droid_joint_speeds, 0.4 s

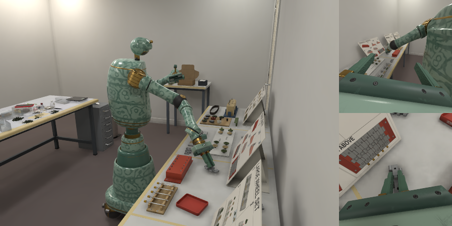R joints 70 6 106 75 -22 -40 141, 441 -703 833, 34 -63 -70, -88 -48 0, 13. L joints 32 50 -19 125 -69 70 -87, 361 106 1157, -10 -99 -7, -96 11 -25, 110. Torso joints 343. Base. Camera 109 -1854 1469, 10 95 -28, 99 -10 -1

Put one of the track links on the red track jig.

[0.18, -0.12, -0.06, 0.65, 0.42, -0.72, -0.36, 1.00, 0.00, 0.00, 0.00, 0.00, 0.00, 0.00, 0.00, 0.00, 0.000, 0.000, 0.000, 0.000]
